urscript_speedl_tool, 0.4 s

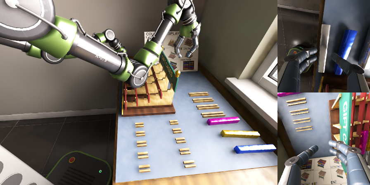R 234 260 627, 0 100 0, -100 0 -4, 28, tips 0 -23 146, 12 22 147, -12 22 146. L -130 466 878, 0 100 0, 99 0 15, 36, tips 0 27 146, 12 -26 147, -12 -26 147. Base. Camera 523, 0 64 77, 100 -1 0

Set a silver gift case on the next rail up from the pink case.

speedl(in_tool([0.000, 0.000, 0.000, 0.00, 0.00, 0.00]), a=5) # right
rq_move(199) # right
set_thumb([0.000, 0.000, 0.000]) # right
set_index([0.000, 0.000, 0.000]) # right
set_middle([0.000, 0.000, 0.000]) # right
speedl(in_tool([-0.001, 0.001, 0.023, 0.00, 0.00, 0.00]), a=5) # left
rq_move(182) # left
set_thumb([0.000, 0.000, 0.000]) # left
set_index([0.000, 0.000, 0.000]) # left
set_middle([0.000, 0.000, 0.000]) # left
set_base([0.000, 0.000, 0.000])
